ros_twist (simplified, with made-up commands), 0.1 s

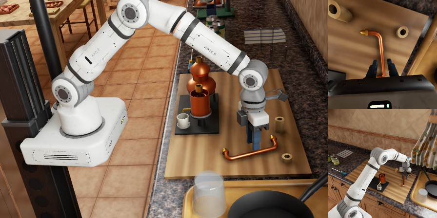R 663 -121 59, 0 0 -100, 43 -90 0, 29. Camera 683 -1153 784, -23 84 -50, 97 20 -11

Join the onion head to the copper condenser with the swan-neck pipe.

twist: {linear: {x: 0.000, y: -0.001, z: -0.027}, angular: {x: 0.00, y: 0.00, z: 0.00}}
gripper: {position: 0.029}
